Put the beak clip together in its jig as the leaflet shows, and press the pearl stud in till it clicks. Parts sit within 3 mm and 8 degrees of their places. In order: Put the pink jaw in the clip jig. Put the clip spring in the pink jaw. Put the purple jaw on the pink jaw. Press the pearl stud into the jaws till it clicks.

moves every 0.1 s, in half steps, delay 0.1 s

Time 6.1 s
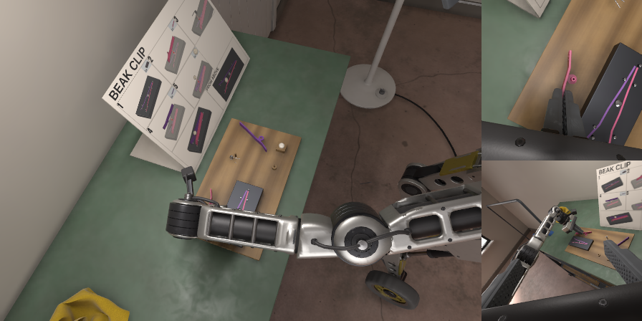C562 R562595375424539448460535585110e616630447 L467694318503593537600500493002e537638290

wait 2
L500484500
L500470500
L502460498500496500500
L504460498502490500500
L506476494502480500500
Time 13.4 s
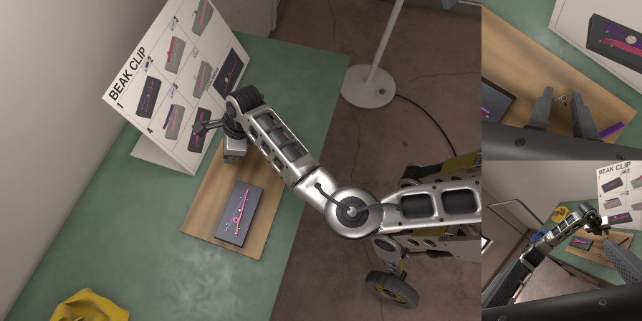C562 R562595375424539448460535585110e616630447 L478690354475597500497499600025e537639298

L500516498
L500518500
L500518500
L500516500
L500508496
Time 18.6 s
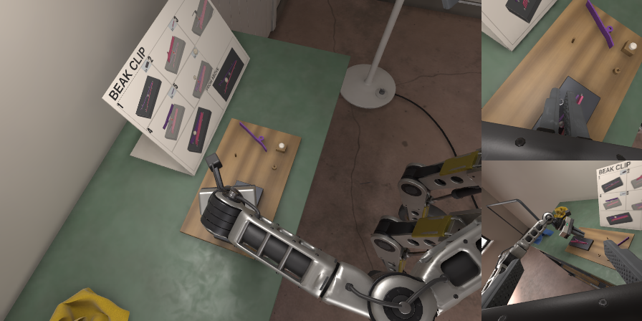C562 R562595375424539448460535585110e616630447 L482683326503583556600499497008e546635263

L511500442500574502500
L508504458498554500500
L505510476498532500500
L502512490498516500500
L502510496
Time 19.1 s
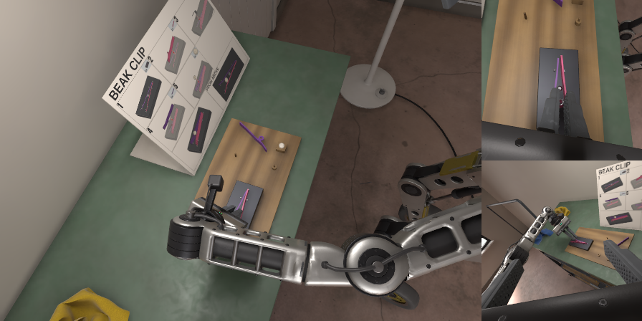C562 R562595375424539448460535585110e616630447 L484684314530582548585500448008e540635277

L500506498
hold
hold
hold
L500502500498502502500
hold
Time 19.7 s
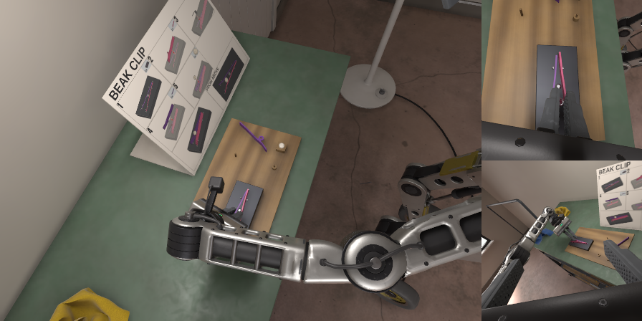C562 R562595375424539448460535585110e616630447 L485685314530583547585499447008e539635278

L500504498
L500504498498500500500
L500504500
L500504500
L500506500
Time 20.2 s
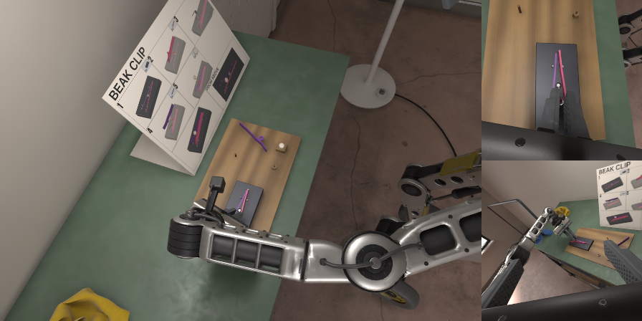C562 R562595375424539448460535585110e616630447 L485686314530584546584499446008e539635278

L502508500
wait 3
L502506500
L502506502
hold
L504506502
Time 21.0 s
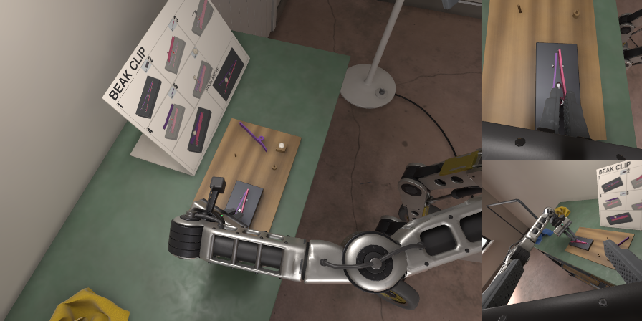C562 R562595375424539448460535585110e616630447 L485686314530584546584499446008e539635278

L504506502500500498500
L500502500500500500500
L498500500
hold
hold
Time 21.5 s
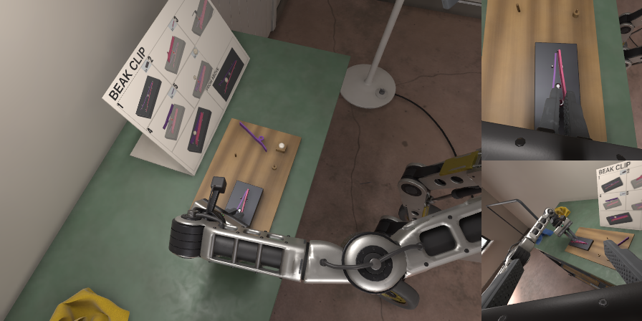C562 R562595375424539448460535585110e616630447 L485687314530584546584499446008e539635278

hold
L500500500500500500510
L500500500500500500505
hold
hold
hold
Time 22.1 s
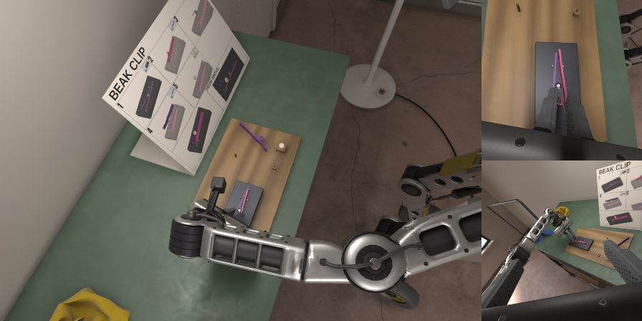C562 R562595375424539448460535585110e616630447 L485687314530584546584499446013e539635278

hold
L500490500
L500480504500498500503
L503478522500486500500
L508482544502472500507
L513490573502454500500
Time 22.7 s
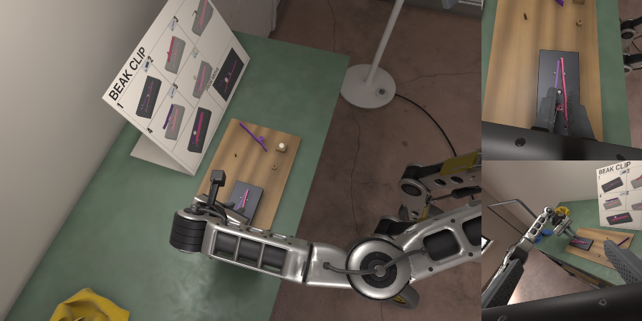C562 R562595375424539448460535585110e616630447 L485683318527584548588499453024e540635276

L518496599502438500506
L521500611504430500500
L521500611504430500500
L519500607504432500500
L519500603504434502500
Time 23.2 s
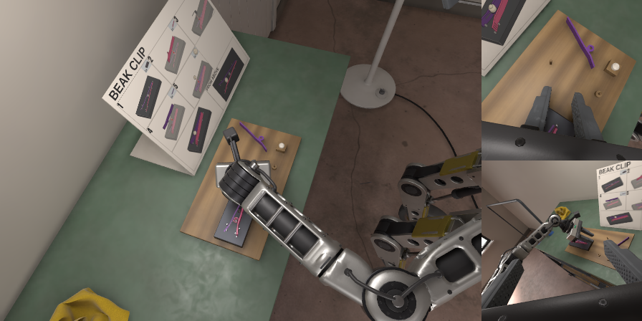C562 R562595375424539448460535585110e616630447 L490683345495583555600500510029e546637265

L518498597504436502500
L516500589504442502500
L514504579504448502500e485528557
L510510552504462502500
L503520524502482500500
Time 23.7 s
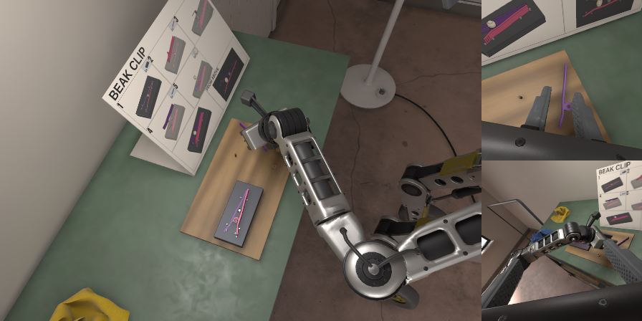C562 R562595375424539448460535585110e616630447 L494683369465581547581501559029e542641276

L500524506500494500500
L500522500
L500512500
L500504500
hold
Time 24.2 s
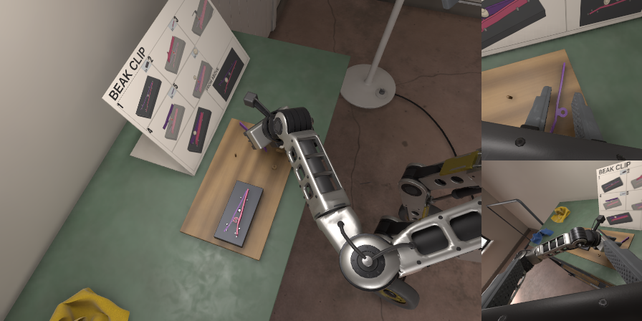C562 R562595375424539448460535585110e616630447 L494688371462581545577501563029e542644279

hold
L500504500502500500486
L498508498502500498483
L498514498
L498518498
L500518500
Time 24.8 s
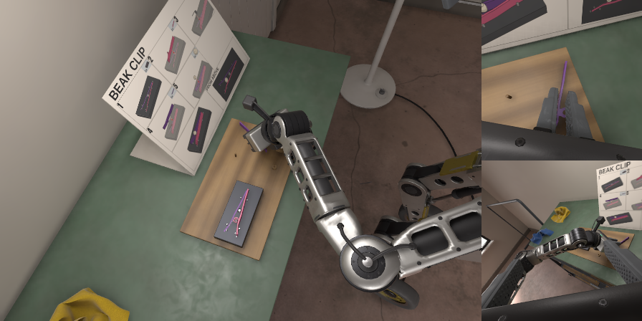C562 R562595375424539448460535585110e616630447 L494690370463581546577500563012e542645279

L500512500
L500508500
hold
hold
L500500500500500500488
hold
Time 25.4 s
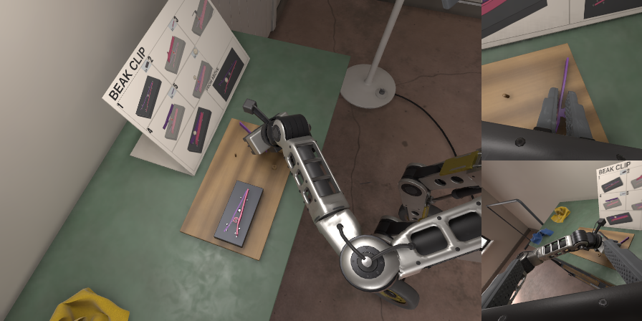C562 R562595375424539448460535585110e616630447 L494693370463581546577500563012e543646279

hold
hold
hold
hold
L500484500
L500468500
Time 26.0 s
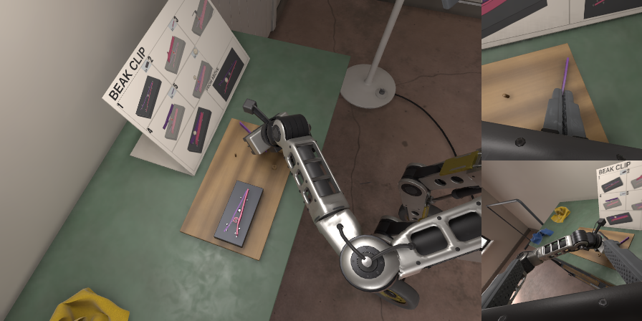C562 R562595375424539448460535585110e616630447 L494692370463581546577500563002e543646279

L498456496500502500500
L496452490500506500500
L491466468500520500500
L484484445500536500500
L479494425500550498500
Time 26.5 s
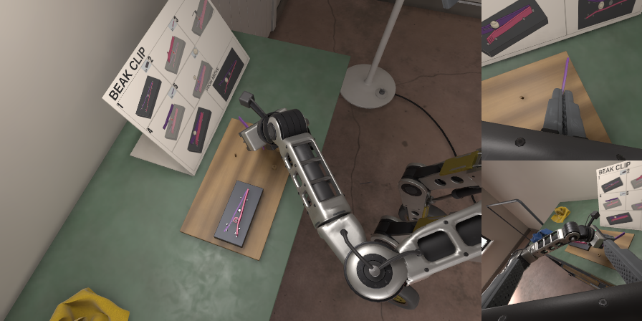C562 R562595375424539448460535585110e616630447 L493682365468581550584500554002e542641275

L478498415500558498500
L476500407500562500500
L476502401500564502500
L477502399502566500500
L478500401500566500500
